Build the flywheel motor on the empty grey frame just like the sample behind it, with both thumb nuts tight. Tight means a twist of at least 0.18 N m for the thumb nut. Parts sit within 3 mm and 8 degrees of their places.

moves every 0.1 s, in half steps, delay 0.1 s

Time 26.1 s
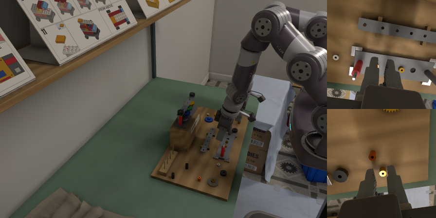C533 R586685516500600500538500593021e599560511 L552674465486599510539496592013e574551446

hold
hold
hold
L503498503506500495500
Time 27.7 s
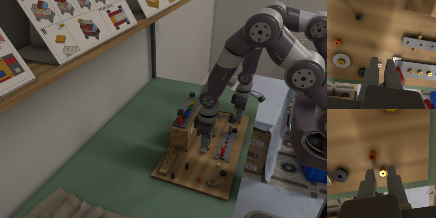C533 R586685516500600500538500592021e599560511 L532667445503600507538493592013e562549428

L411518514495500504500
L413518528495500504500
L420516536495500504500
L431516536495500504500
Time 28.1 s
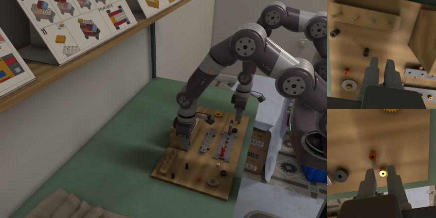C533 R586685516500600500538500593021e599560511 L514670449502600503538496593013e554559428

L448512532495500504500
L464510526497500505500
L482506516498500504500
hold
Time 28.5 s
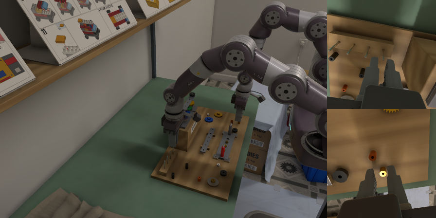C533 R586685516500600500538500593021e599560511 L503673454500600499538500593013e549568433

hold
hold
hold
L498510501500502500500
L498520501
